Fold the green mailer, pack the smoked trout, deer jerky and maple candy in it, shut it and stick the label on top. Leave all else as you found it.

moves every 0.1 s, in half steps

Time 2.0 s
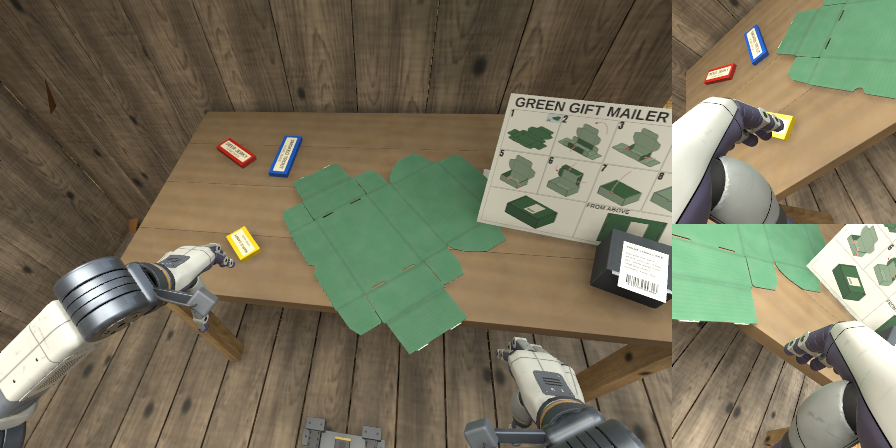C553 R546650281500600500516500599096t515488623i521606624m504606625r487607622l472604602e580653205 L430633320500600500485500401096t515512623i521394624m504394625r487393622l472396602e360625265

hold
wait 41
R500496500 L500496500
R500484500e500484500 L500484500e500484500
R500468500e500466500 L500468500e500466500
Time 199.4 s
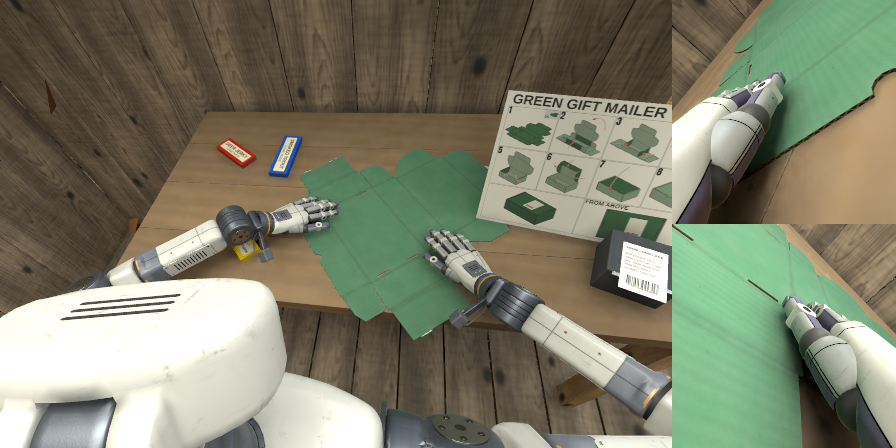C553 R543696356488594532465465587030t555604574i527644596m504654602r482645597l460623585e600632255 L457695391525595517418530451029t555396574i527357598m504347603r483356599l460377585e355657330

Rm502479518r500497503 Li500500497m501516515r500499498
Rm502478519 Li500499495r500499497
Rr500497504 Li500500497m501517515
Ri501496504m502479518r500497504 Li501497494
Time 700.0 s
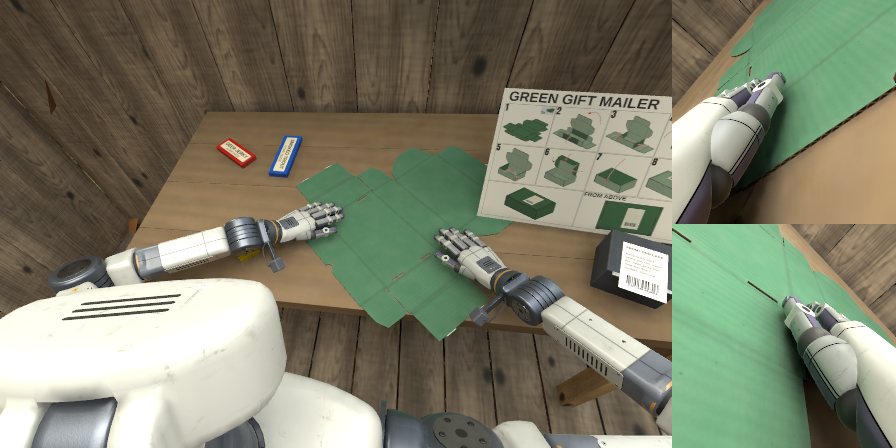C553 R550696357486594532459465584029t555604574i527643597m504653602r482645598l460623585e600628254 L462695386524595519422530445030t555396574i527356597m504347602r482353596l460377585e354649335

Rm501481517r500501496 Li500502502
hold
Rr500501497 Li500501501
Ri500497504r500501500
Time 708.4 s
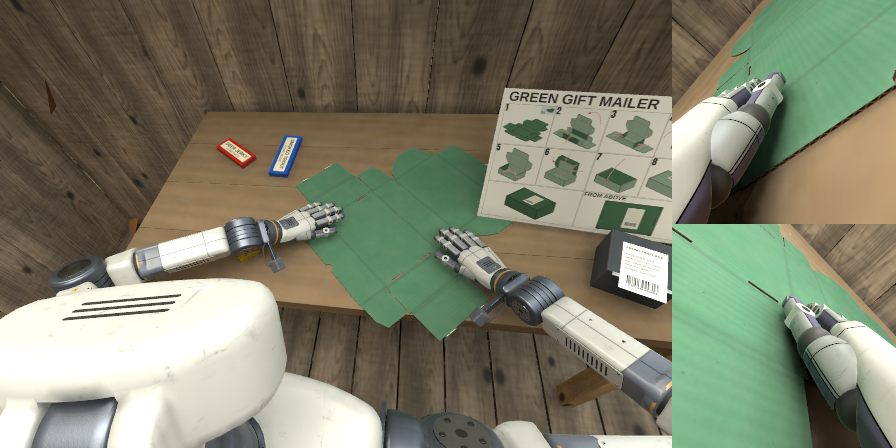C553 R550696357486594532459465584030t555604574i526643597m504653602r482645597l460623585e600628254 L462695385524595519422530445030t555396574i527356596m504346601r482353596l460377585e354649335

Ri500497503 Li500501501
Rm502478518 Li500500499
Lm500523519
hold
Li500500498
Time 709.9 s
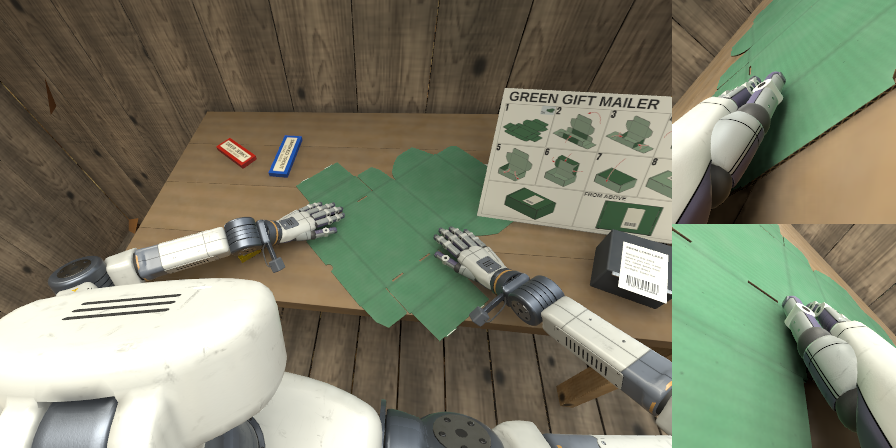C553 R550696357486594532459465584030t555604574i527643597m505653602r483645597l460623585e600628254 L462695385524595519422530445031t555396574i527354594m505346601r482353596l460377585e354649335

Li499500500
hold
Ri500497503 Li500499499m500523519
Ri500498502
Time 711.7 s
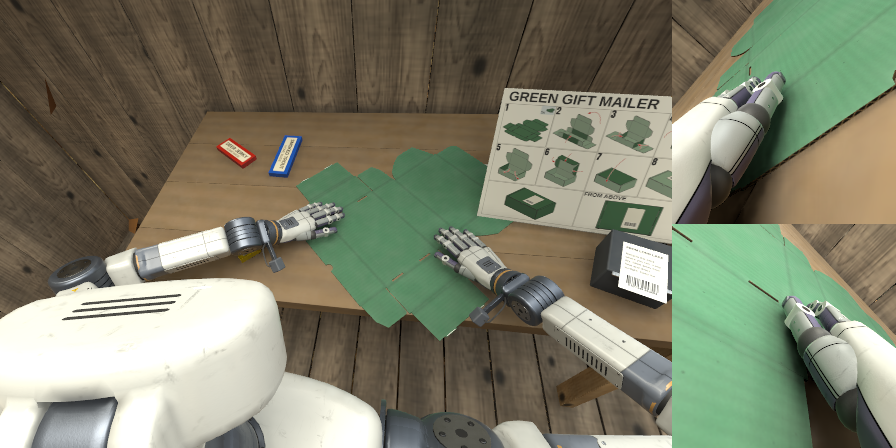C553 R550696357486594531459466584030t555604574i527644596m504654602r482645597l460623585e600628254 L462695386524595519422530445031t555396574i527355595m504347602r482353596l460377585e354649335

Ri500498503
Ri500497503r501498502 Lm500523519
Ri500497503
Ri500497503
Ri500497504r500499501
Ri500496504
Ri500497504
hold
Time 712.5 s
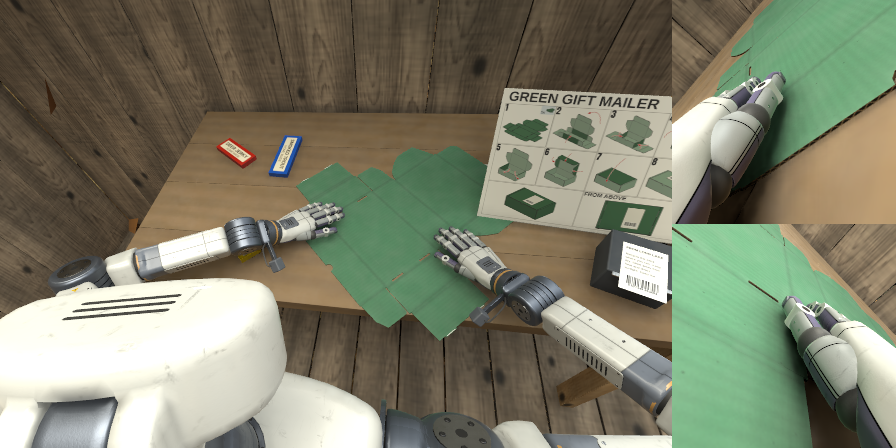C553 R550696357486594531459465584030t555604574i527643597m504653602r482645597l460623585e600628254 L462695386524595519422530445031t555396574i527354595m504347602r482353596l460377585e354649335

hold
hold
Ri500497503
hold
hold
Rr500498502 Lm501524519
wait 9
Lm500523520
hold
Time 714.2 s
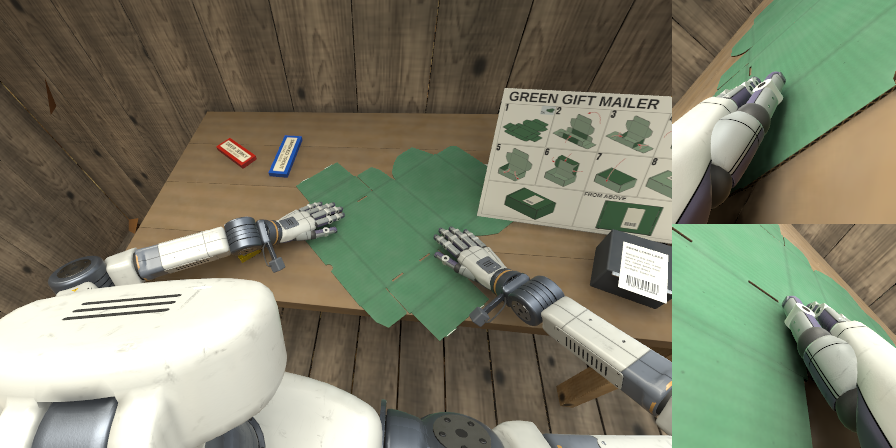C553 R550696357486594531459465584030t555604574i527643597m504653602r482645597l460623585e600628254 L462695386524595519422530445031t555396574i527354595m505346602r482353596l460377585e354649335

Rr501498502
Lm500524520
Lm500523519
hold
Lm500523519
Lm500523519
Rr500498503
hold
Rm501478519
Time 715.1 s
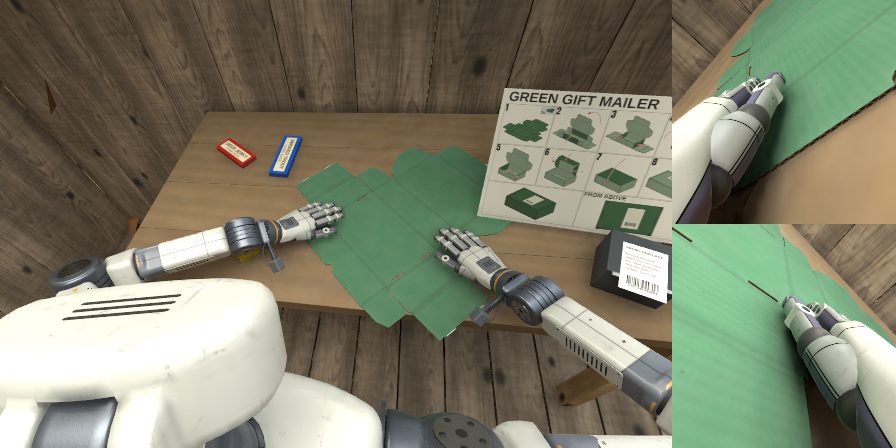C553 R550696357486594532459465584030t555604574i527643597m504653602r482645598l460623585e600628254 L462695385524595519422530445031t555396574i527354595m504347602r482353596l460377585e354649335

Rr500498502
Rr500499501
Rm501478518
Rr500498502
Lm501524519
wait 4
Ri501497503 Lm500523519
hold
Rm501479518
hold
hold
Ri500497504r500499501
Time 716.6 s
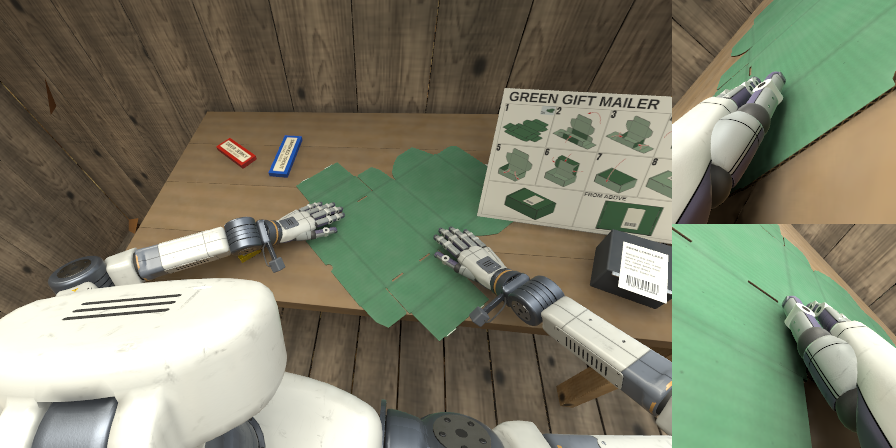C553 R550696357486594532459465584030t555604574i527643597m504653602r482645597l460623585e600628254 L462695386524595519422530445030t555396574i527354595m504347602r482353596l460377585e354649335

hold
hold
Ri500497503
Ri500498503r500499502
Ri500497503
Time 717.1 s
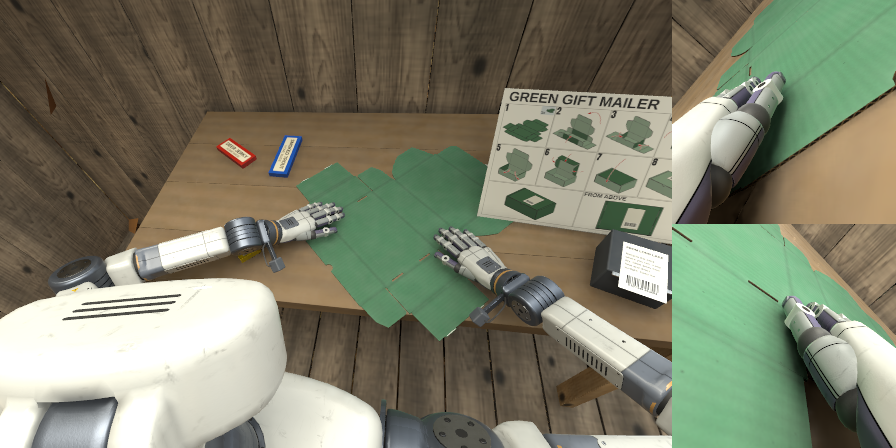C553 R550696357486594532459465584030t555604574i527644597m504653602r482645597l460623585e600628254 L462695386524595519422530445030t555396574i527354595m504347602r482353596l460377585e354649335

Ri500498502
Ri500496504r500499501
Ri500497503r500498502
Rr500499501
Rr500499500
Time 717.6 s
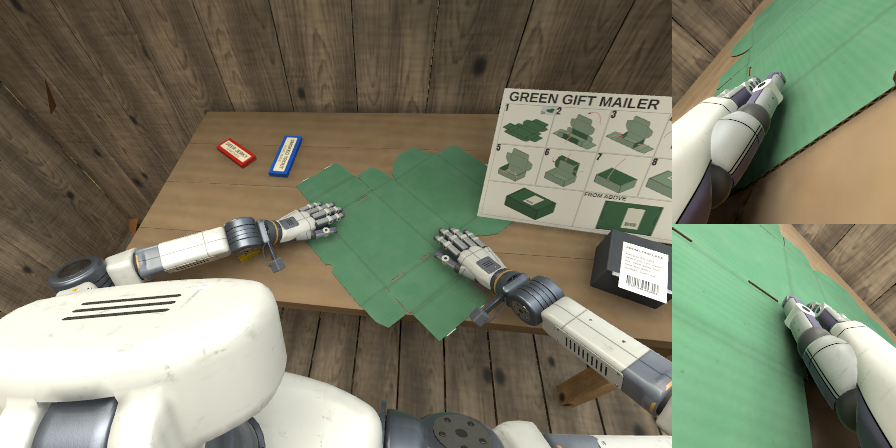C553 R550696357486594532459465584030t555604574i527643597m504653602r482645597l460623585e600628254 L462695386524595519422530445030t555396574i527354595m504347602r482353596l460377585e354649335

Rr500499501 Lm500522519
Rr500498502
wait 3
Lm500523520
hold
Lm501524520
Ri499497504
hold
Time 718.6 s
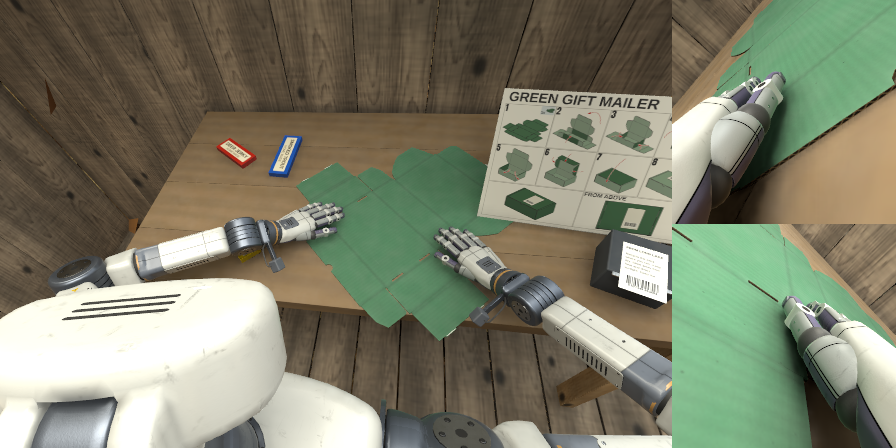C553 R550696357486594531459465584030t555604574i527644597m504653602r482645597l460623585e600628254 L462695385524595519422530445031t555396574i527354595m504346602r482353596l460377585e354649335

hold
Ri500497503m501479519
hold
Lm500524520
Rm501480518
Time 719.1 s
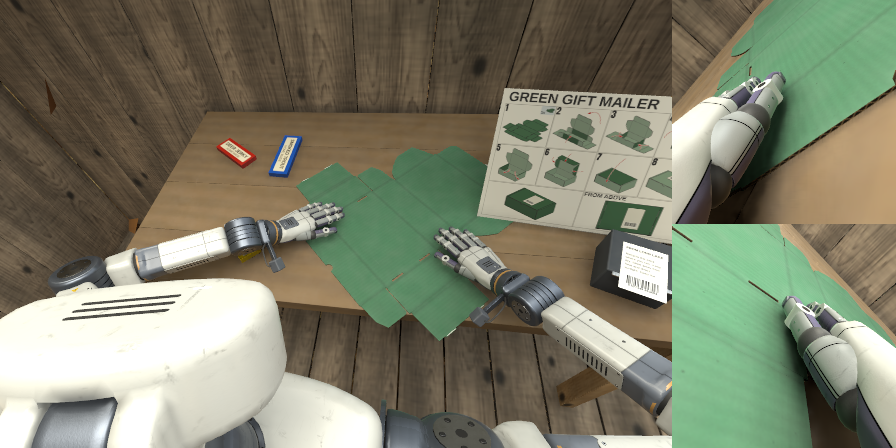C553 R550696357486594532459465584030t555604574i527644597m504654602r482645597l460623585e600628254 L462695386524595519422530445031t555396574i527354595m504347602r482353596l460377585e354649335

hold
hold
Rm501480517 Lm500524519
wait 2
Rm501479518
hold
Ri500497504 Lm500523519
hold
Rm501478518
Ri500496504
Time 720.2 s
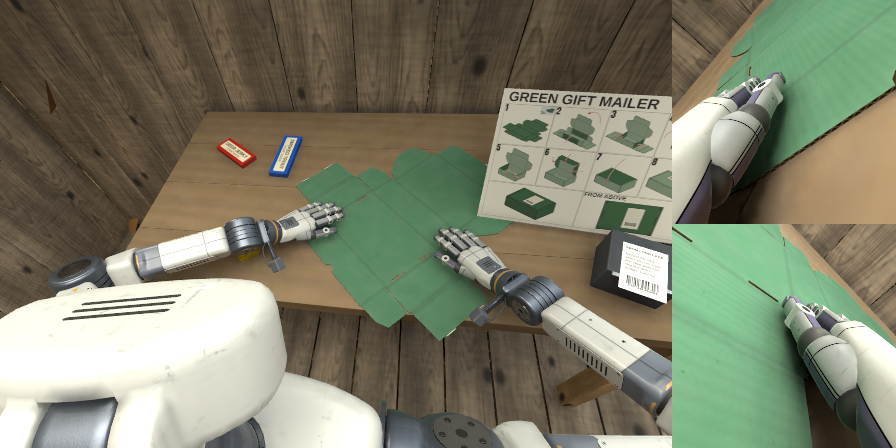C553 R550696357486594532459465584030t555604574i527644597m504653602r482645597l460623585e600628254 L462695386524595519422530445030t555396574i527354595m504347602r482353596l460377585e354649335

Rr501498503
hold
Ri500497503
Rm501479518r500499501
hold
hold
Ri500497503m501479518 Lm501523519
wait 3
Ri500497504r500499501 Lm500522519
hold
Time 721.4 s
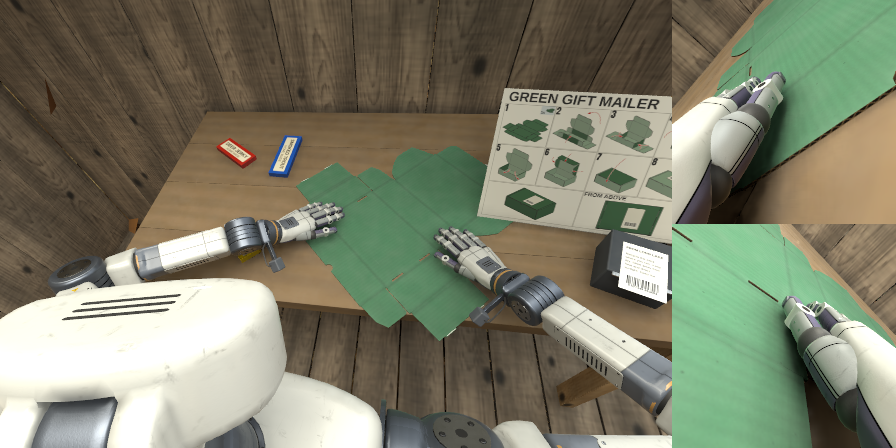C553 R550696357486594531459466584030t555604574i527644597m504653602r482645597l460623585e600628254 L462695386524595519422530445031t555396574i527354595m505347602r482353596l460377585e354649335

hold
Rr500498502
Ri500497503
Lm500523520
hold
Lm500524520
Lm500523520
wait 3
Lm500522519
Ri500497504
hold
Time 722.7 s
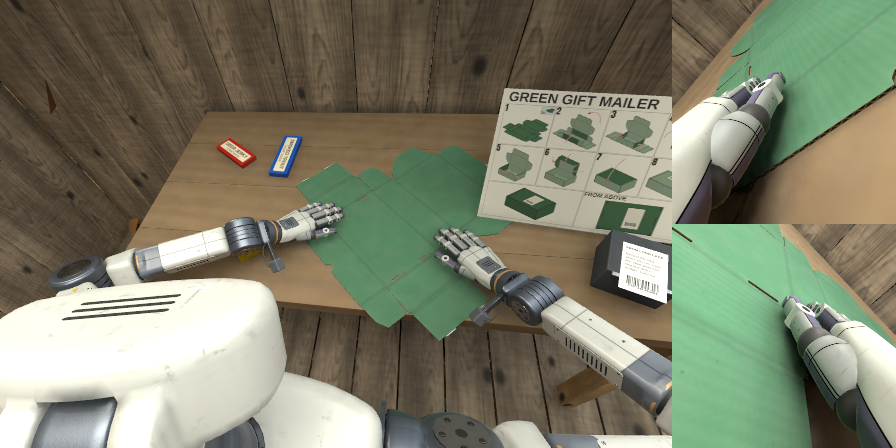C553 R550696357486594531459465584030t555604574i527644597m504653602r482645597l460623585e600628254 L462695385524595519422530445031t555396574i527354595m504346602r482353596l460377585e354649335

hold
hold
Ri500496504 Lm501523519
hold
Ri500497503
Lm500523519
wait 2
Rm501479519
hold
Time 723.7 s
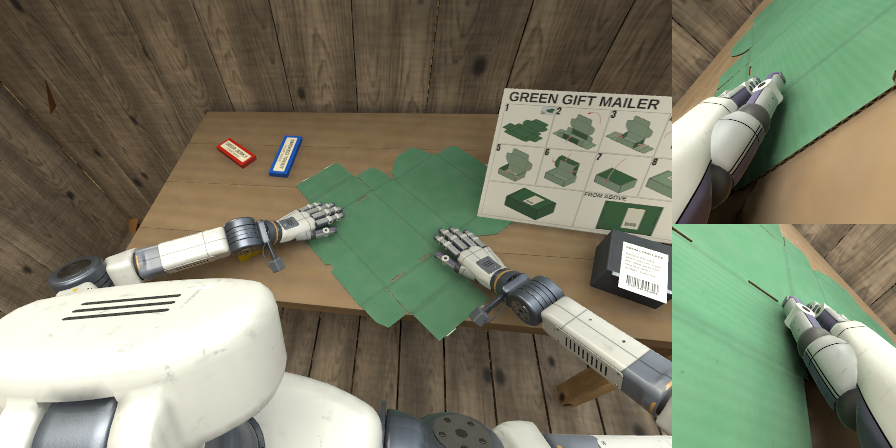C553 R550696357486594531459465584030t555604574i527644597m504654602r482645597l460623585e600628254 L462695385524595519422530445031t555396574i527354595m504347602r482353596l460377585e354649335

hold
Ri500496503
Lm501523518
hold
Ri500496504m501479518
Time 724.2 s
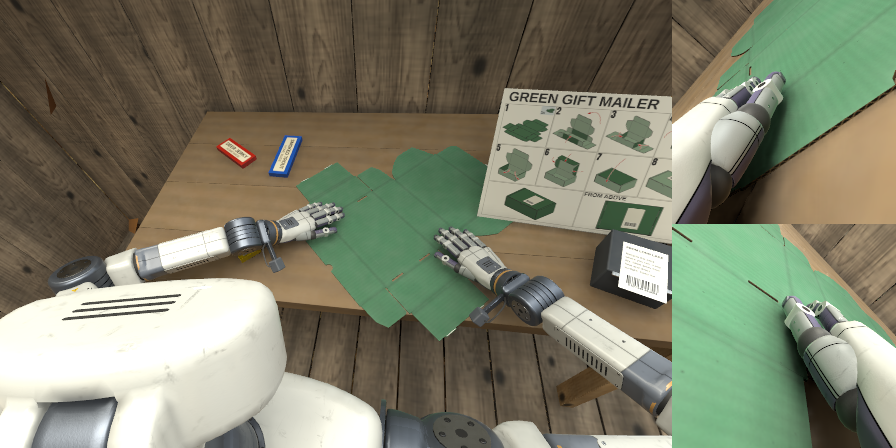C553 R550696357486594532459465584029t555604574i527643597m504653602r482645597l460623585e600628254 L462695386524595519422530445030t555396574i527354595m505347601r482353596l460377585e354649335

Lm500523519
Ri500497504 Lm500524519
hold
Ri500496504m501481517 Lm500524520
hold
Ri500496505m500481516
hold
Lm500523520
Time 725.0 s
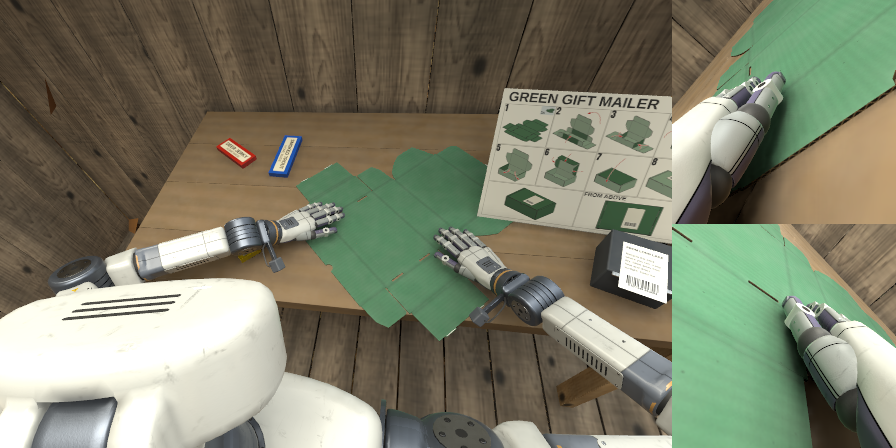C553 R550696357486594531459465584030t555604574i527643597m504653602r482645597l460623585e600628254 L462695385524595519422530445031t555396574i527354595m504346602r482353596l460377585e354649335

Ri500497504m501480517
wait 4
Ri500496504
hold
Ri500497503
hold
Ri500497503 Lm501524519
hold
hold
hold
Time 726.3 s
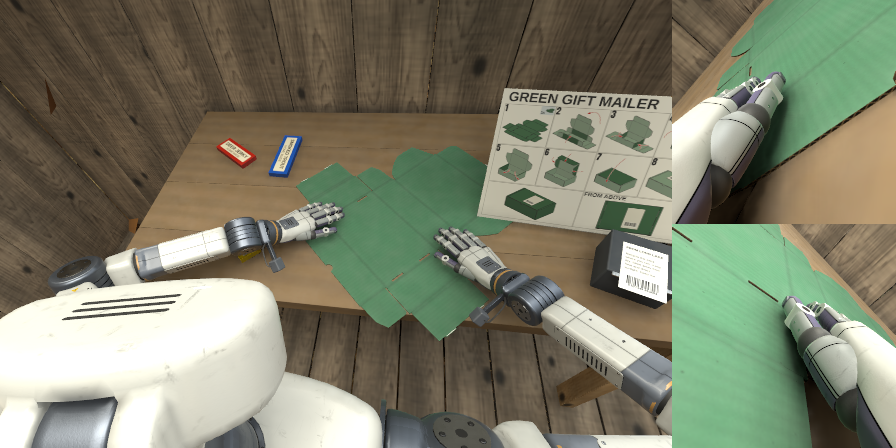C553 R550696357486594531459465584030t555604574i527643597m504653602r482645597l460623585e600628254 L462695385524595519422530445031t555396574i527354595m504346602r482353596l460377585e354649335

hold
hold
Lm500523519
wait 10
Lm500522519
hold
hold
hold
hold
Lm500523520
hold
Rm501480518
hold
Ri500498503
hold
Lm501522519
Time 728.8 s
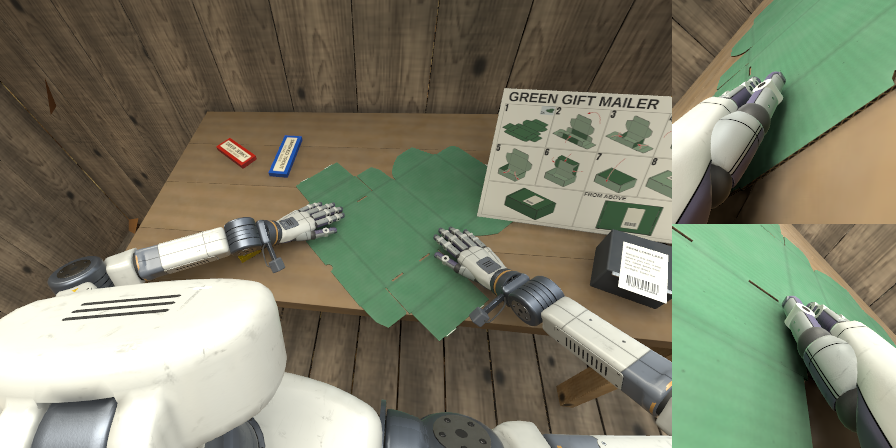C553 R550696357486594531459466584030t555604574i527644597m504654602r482645597l460623585e600628254 L462695385524595519422530445031t555396574i527354595m504346602r482353596l460377585e354649335

Rr500498503
Ri500497504
hold
Ri499496505
Ri499494506r500497504
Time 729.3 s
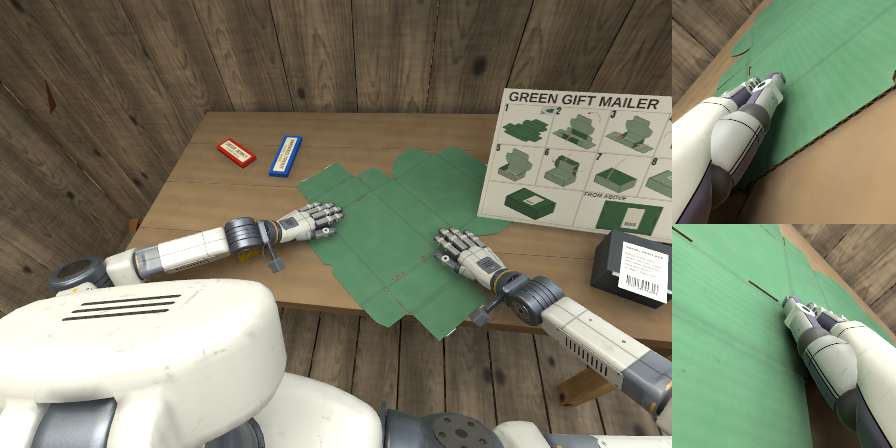C553 R550696357486594532459465584030t555604574i527644597m504654602r482645598l460623585e600628254 L462695385524595519422530445031t555396574i527354595m505346602r482353596l460377585e354649335

Lm500522518
Ri500495505m501480517r500496505
Ri500498501r500499501
Lm500523519
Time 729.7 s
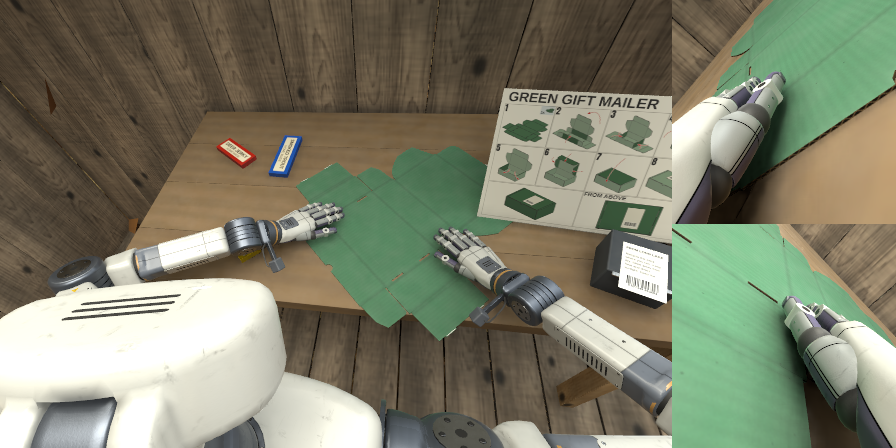C553 R550696357486594532459465584029t555604574i527643597m504653603r482644599l460623585e600628254 L462695385524595519422530445031t555396574i527354595m504346601r482353596l460377585e354649335

Rr500499500
Ri500497503r500498502
Rr500499501
hold
hold
Ri500497504r500498502
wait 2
Ri500498503
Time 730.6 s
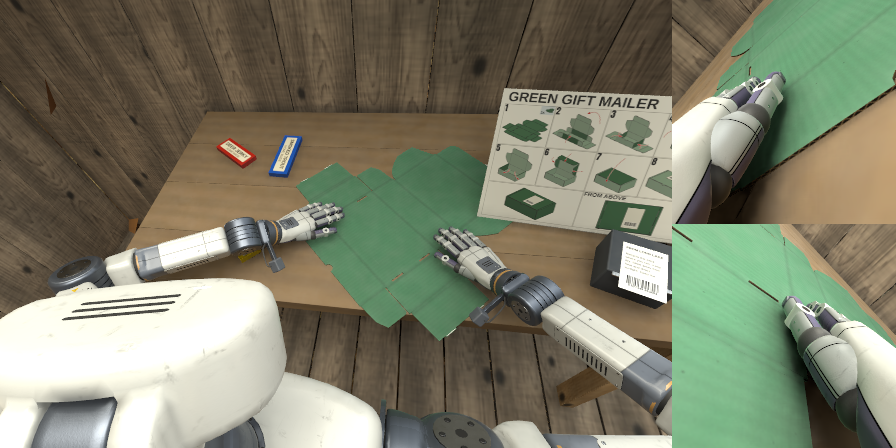C553 R550696357486594531459466584030t555604574i527644596m504654602r482645597l460623585e600628254 L462695385524595519422530445031t555396574i527354595m504346602r482353596l460377585e354649335

hold
Ri500497503
hold
hold
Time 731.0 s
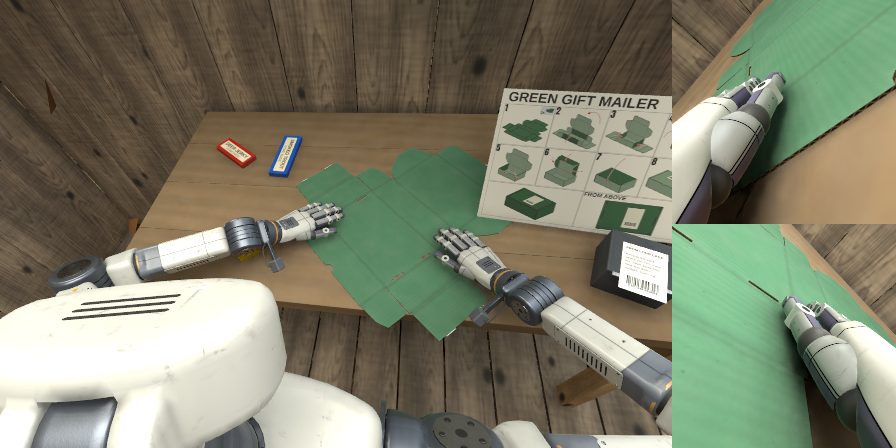C553 R550696357486594531459466584030t555604574i527644596m504653601r482645597l460623585e600628254 L462695385524595519422530445031t555396574i527354595m504346602r482353596l460377585e354649335

hold
Rm501479517
hold
Ri500497504 Lm501523520
Rm501478518
hold
Rm501478519
Ri500498503 Lm500523519
Rr500498503
Ri500498502m501479519
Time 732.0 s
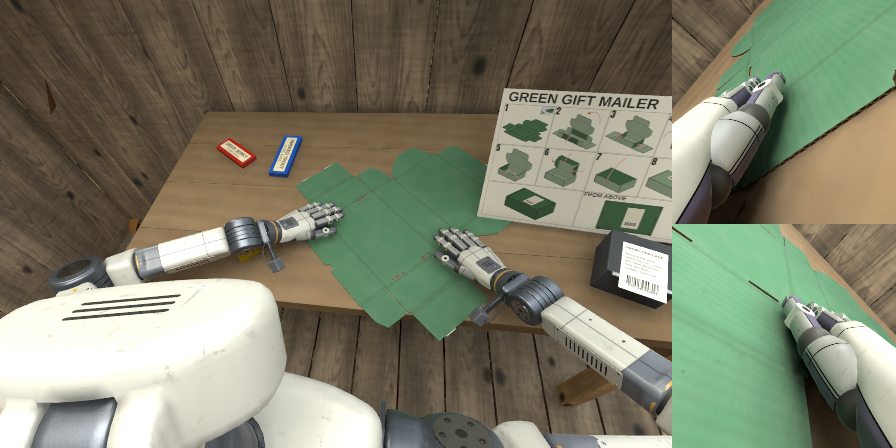C553 R550696357486594531459466584030t555604574i527644597m504654602r482645597l460623585e600628254 L462695385524595519422531445031t555396574i527354595m504347602r482353596l460377585e354649335

Ri500497503 Lm500523519
Ri500497503r500497503
Ri500498502r500497503
Rm500480517
Ri500499501r500499501
hold
Ri500499500m501481516
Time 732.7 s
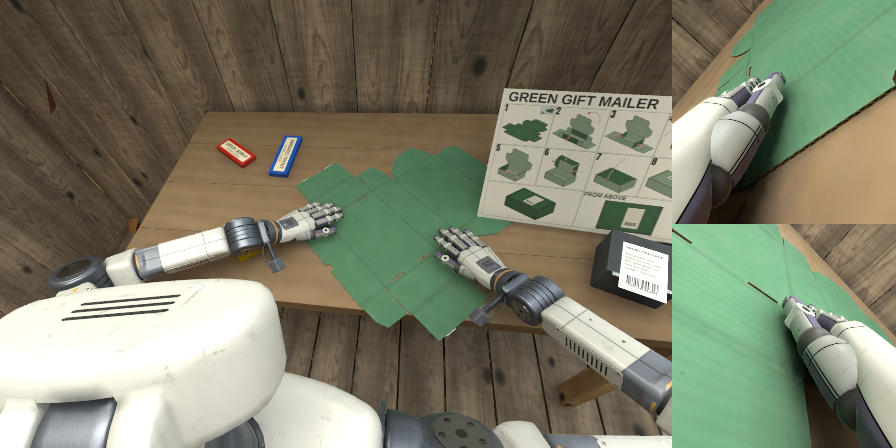C553 R550696357486594532459465584029t555604574i527643598m504653602r482645598l460623585e600628254 L462695385524595519422531445030t555396574i527354595m504347602r482353596l460377585e354649335

Ri501499500r500499501
Ri501499499 Lm501523518
Ri501500498r501499501
Ri501501497
Ri501501496r500499501
Ri501502496r500499501 Lm500523519
Ri501502495
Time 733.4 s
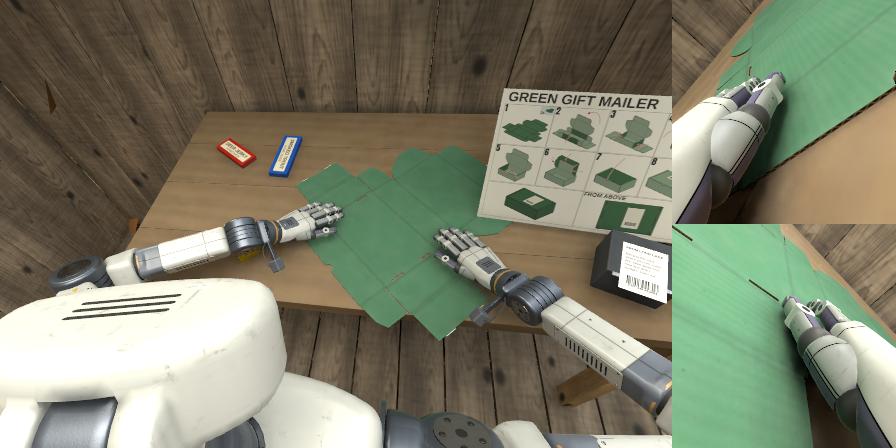C553 R550696357486594531459466584031t555604574i528645594m505654601r483646596l460623585e600628254 L462695386524595519422530445030t555396574i527354595m504347602r482353596l460377585e354649335

Ri500500499r500498502 Lm500524519
Ri499498503
Ri499499502m500479518 Lm501524520
Ri499499503m500478518r500497503
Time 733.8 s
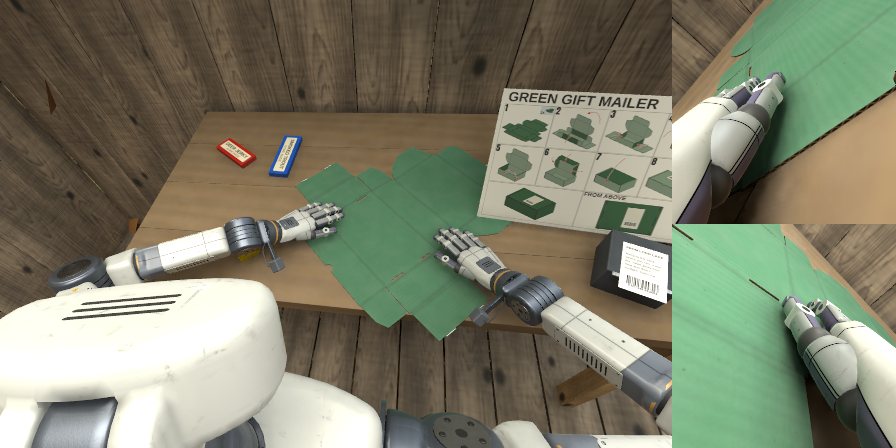C553 R550696357486594531459466584031t555604574i527645594m504654601r482646596l460623585e600628254 L462695386524595519422530445030t555396574i527354595m504347602r482353596l460377585e354649335

Ri500499502
Ri500499502m501478519r500497504 Lm500523520
Ri500498503m501477519r500497504
hold
Ri500498502
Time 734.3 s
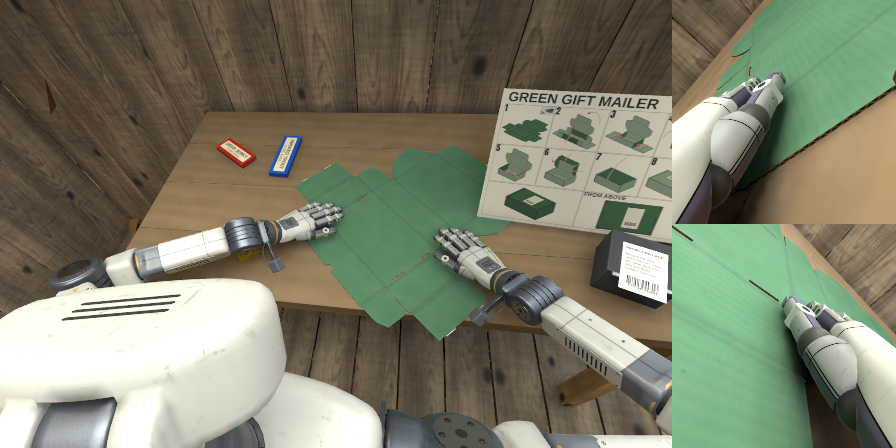C553 R550696357486594531459466584030t555604574i527645596m504654601r482645597l460623585e600628254 L462695385524595519422530445031t555396574i527354595m504346602r482353596l460377585e354649335

Ri500499500m501477520 Lm500523519
Ri500499501m501476520
Ri500498503
Rm501477519
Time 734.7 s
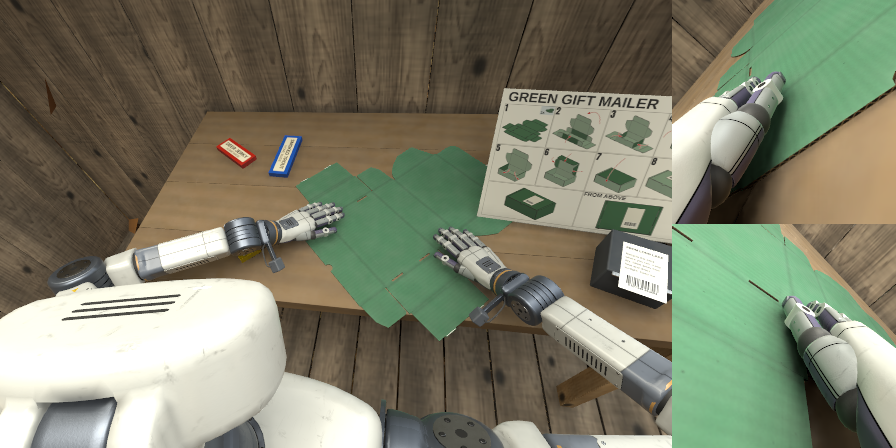C553 R550696357486594531459466584030t555604574i527644596m504654601r482645597l460623585e600628254 L462695385524595519422531445030t555396574i527354595m504347602r482353596l460377585e354649335

hold
Ri500499501m501477520
Lm501523518
hold
Ri500498502
hold
Ri500497502
Lm500523519
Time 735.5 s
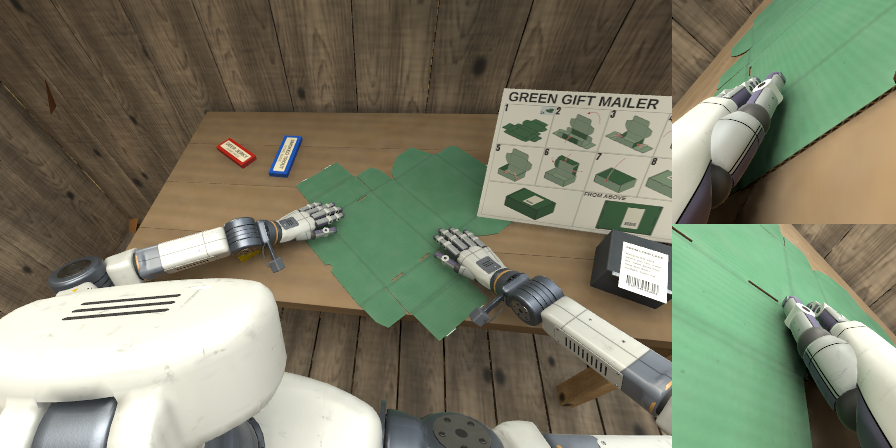C553 R550696357486594532459465584030t555604574i527644596m504653602r482645598l460623585e600628254 L462695386524595519422530445030t555396574i527354595m505347602r482353596l460377585e354649335

hold
Ri499497503m501477519
Ri499498503
hold
Rm502477519
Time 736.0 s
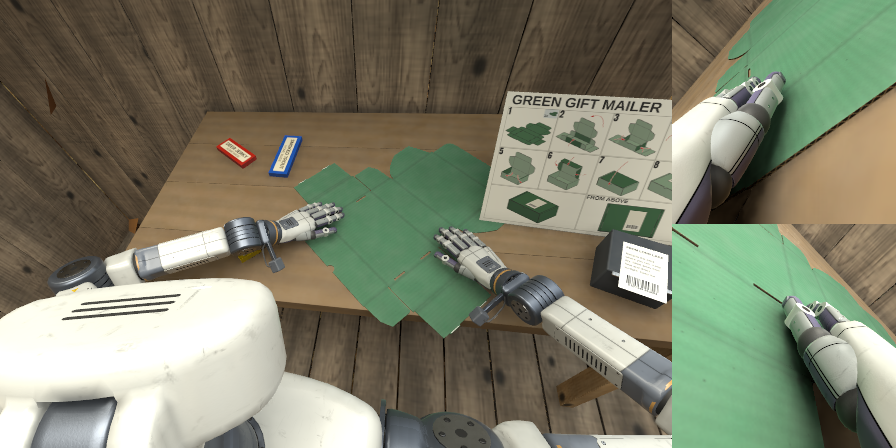C553 R550696357486594531459466584030t555604574i527643597m503653602r482645598l460623585e600628254 L462695385524595519422531445030t555396574i527354595m504347602r482353596l460377585e354649335

Ri500497503
Lm500523520
Ri500497504m503477519r501498502
hold
Lm500523519
Ri500498502 Lm500522519
hold
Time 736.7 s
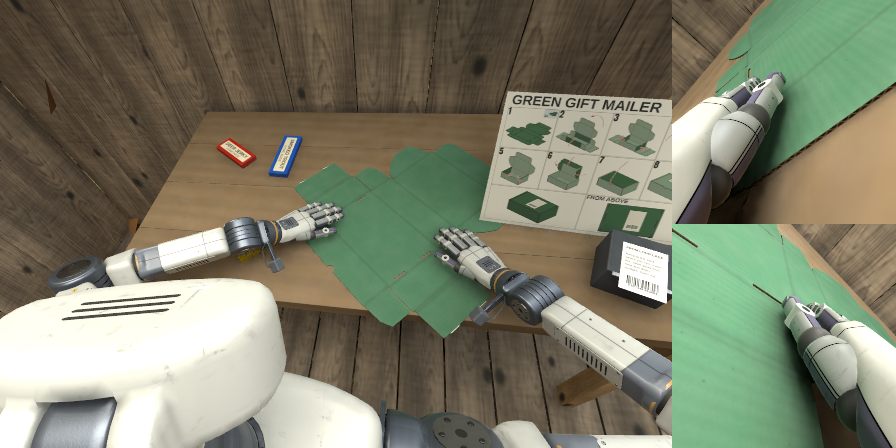C553 R550696357486594531459466584030t555604574i527643597m504653602r483645598l460623585e600628254 L462695385524595519422531445031t555396574i527354595m504346602r482353596l460377585e354649335

hold
Rm503477518
Lm500522519
Lm500522518
hold
Rm504477519
Ri499499502
hold
Lm500522519
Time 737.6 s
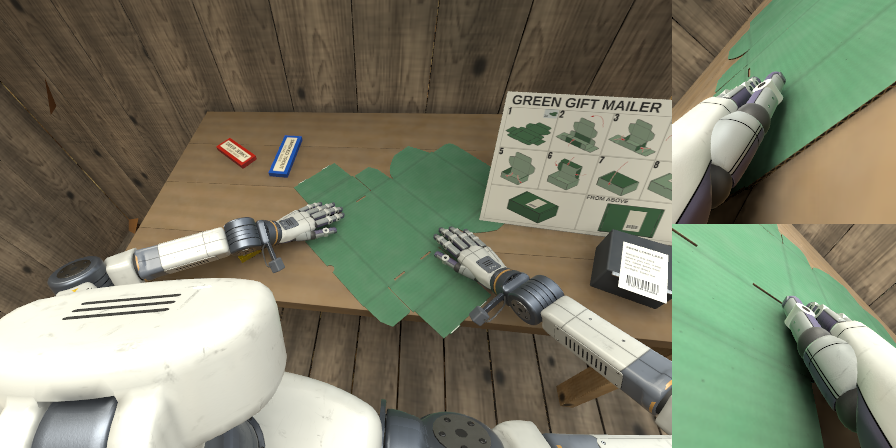C553 R550696357486594531459466585030t555604574i527644597m504653601r483645597l460623585e600628254 L462695385524595519422531445031t555396574i527354595m504347602r482353596l460377585e354649335

Ri499497503r500498502
Ri499497504
Ri499497503m503476520
Ri499498502r499498503
Ri499497503
Ri500498502 Lm500523519
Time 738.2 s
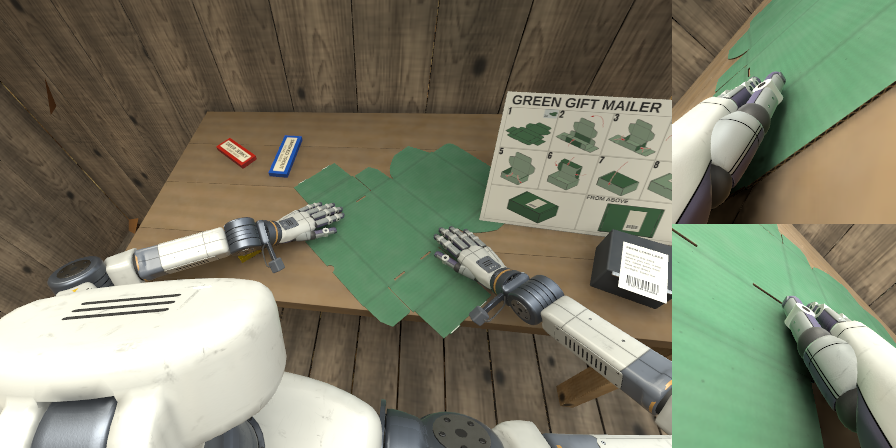C553 R550696357486594531459466585030t555604574i527644597m504653602r482645597l460623585e600628254 L462695385524595519422531445031t555396574i527354595m504346602r482353596l460377585e354649335

Rr500498502
Rr500499501
hold
Rr499498502
Ri499498503
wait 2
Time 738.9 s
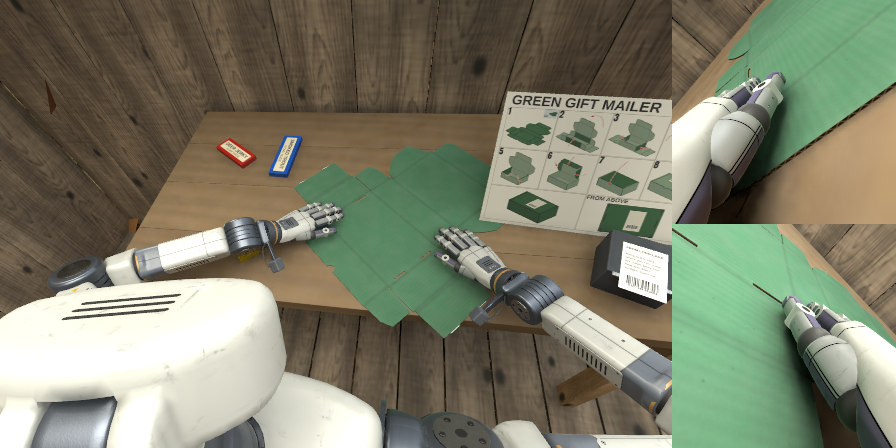C553 R550696357486594531459466585030t555604574i527644597m504654602r482645597l460623585e600628254 L462695385524595519422531445030t555396574i527354595m504347602r482353596l460377585e354649335

Ri499496504m504476520
hold
hold
Ri500498502r500498502
hold
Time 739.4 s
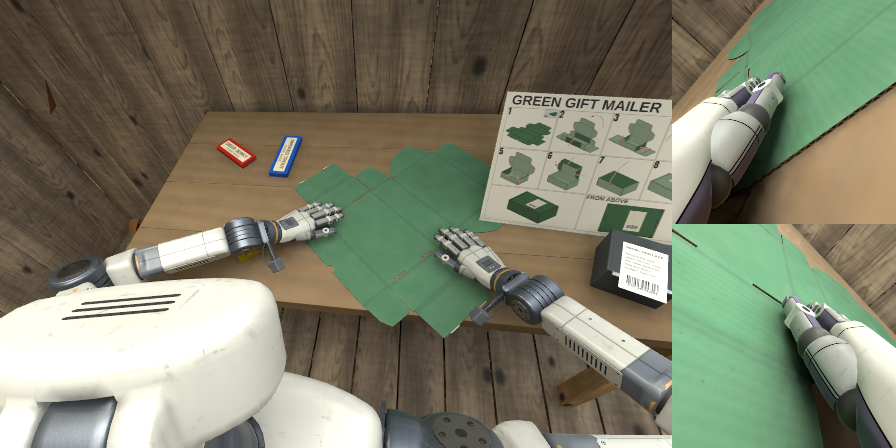C553 R550696357486594531459466585030t555604574i527644597m504653602r483645597l460623585e600628254 L462695385524595519422531445031t555396574i527354595m504346602r482353596l460377585e354649335

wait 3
Lm500522519
Ri500497503
hold
Lm500522519
hold
Ri499497503
Rm503476520
Ri499497504
Ri499496504r499498503 Lm500523519
Ri499497504
hold
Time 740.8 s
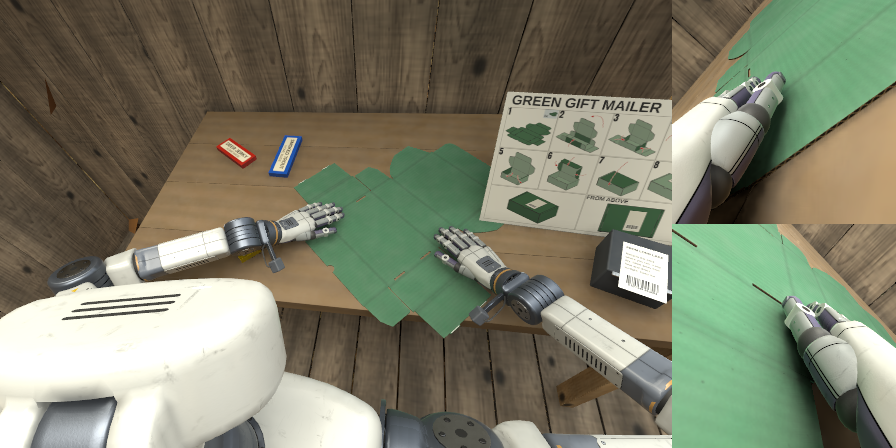C553 R550696357486594531459466585030t555604574i527643597m504653602r482645598l460623585e600628254 L462695385524595519422531445031t555396574i527354595m504347602r482353596l460377585e354649335

Ri500497503r499499501
Rr499498502
hold
Rr499499501
Ri500497504
Lm500522518
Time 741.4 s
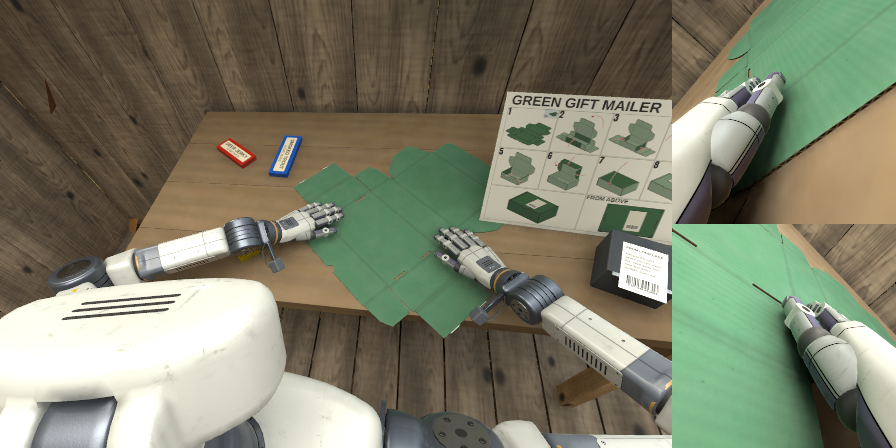C553 R550696357486594531459466585030t555604574i527644597m504653602r482645597l460623585e600628254 L462695385524595519422531445030t555396574i527354595m504347602r482353596l460377585e354649335

Rr500498502
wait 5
Ri499497503
hold
hold
hold
hold
Ri500497503 Lm500521518
hold
hold
hold
Ri500497504r499499502
hold
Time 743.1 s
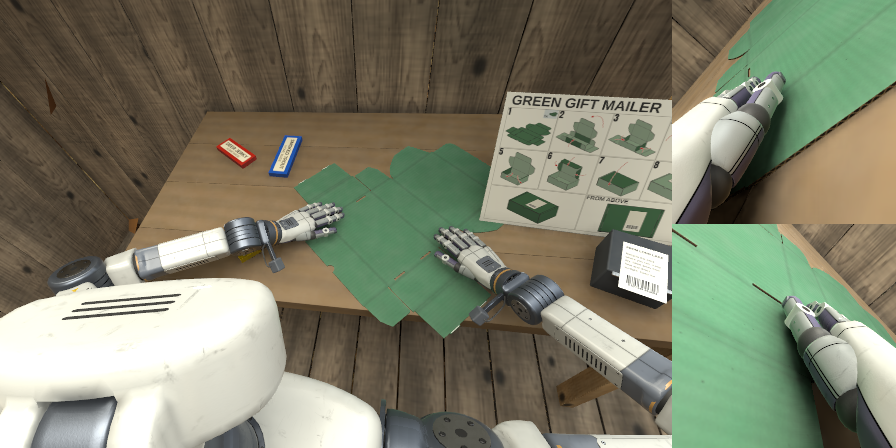C553 R550696357486594531459466585030t555604574i527643597m504653602r482645597l460623585e600628254 L462695385524595519422531445031t555396574i527354595m504347602r482353596l460377585e354649335

Rr499499501
Rr500496504
Ri499497503r500495506
Rr500499500
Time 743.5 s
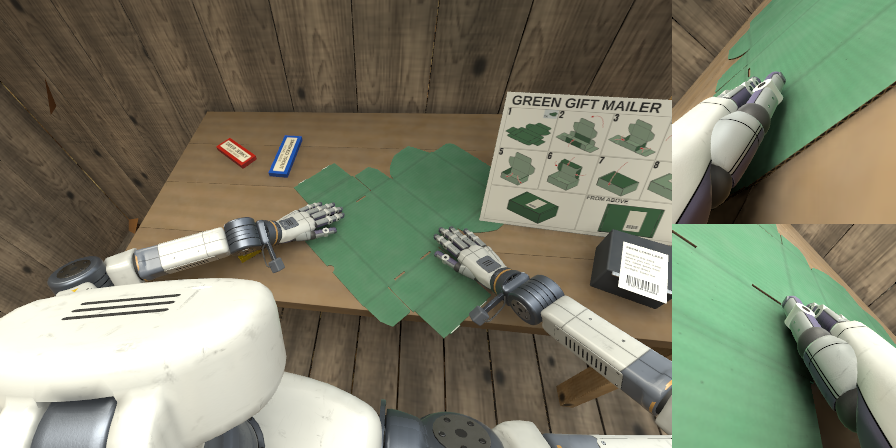C553 R550695357486594532459465584029t555604574i527643598m504653603r482644599l460623585e600628254 L462695385524595519422531445031t555396574i527354595m504347602r482353596l460377585e354649335

hold
Ri500498502r500500499
hold
Rr500499501
hold
Rm503477519
Rr500498502
hold
Rr500498503
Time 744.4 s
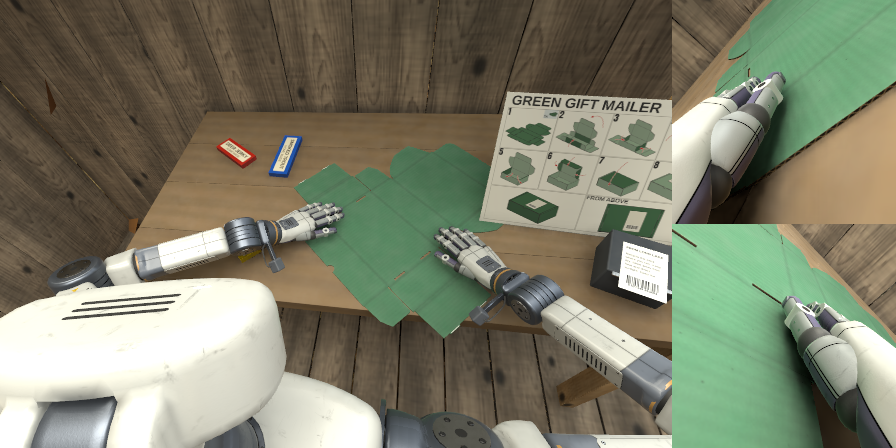C553 R550696357486594531459466585030t555604574i527643597m504653602r482644597l460623585e600628254 L462695385524595519422531445031t555396574i527354595m504347602r482353596l460377585e354649335

hold
Rr500498502
Rr500499501
hold
Lm499522519
Rm503477518
hold
Lm500522519
hold
Rm503476519
Rr501498502
hold
Rm503476520
Lm500523519
hold
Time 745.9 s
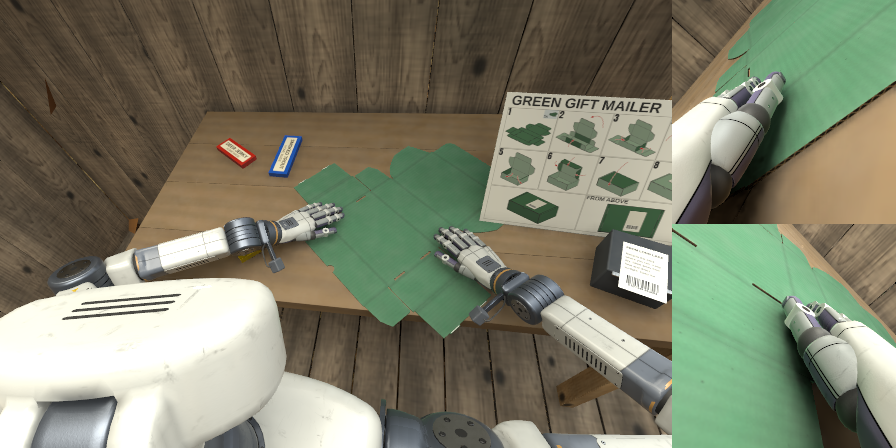C553 R550696357486594531459466585030t555604574i527643597m504653602r482645597l460623585e600628254 L462695385524595519422531445031t555396574i527354595m504346602r482353596l460377585e354649335

Rm503476520r500498503
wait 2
Rr500498502 Lm500522519
Rr500499501
Ri499498503
Rr500498502
